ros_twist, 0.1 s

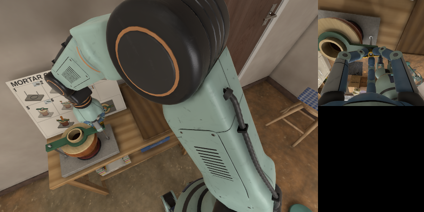R 398 301 173, 0 0 -100, -33 -94 0, 15, tips 0 -16 146, 14 5 145, -13 9 146. Base. Camera 39 183 706, 54 -22 -82, -38 -93 0

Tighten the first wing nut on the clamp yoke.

twist: {linear: {x: 0.009, y: -0.004, z: -0.003}, angular: {x: 0.02, y: -0.02, z: -0.96}}
gripper: {position: 0.016}
thumb: {thumb_x: 0.000, thumb_y: 0.000, thumb_z: 0.000}
index: {index_x: 0.020, index_y: 0.019, index_z: 0.008}
middle: {middle_x: 0.000, middle_y: 0.000, middle_z: 0.000}
cmd_vel: {linear: {x: 0.000, y: 0.000}, angular: {z: 0.00}}
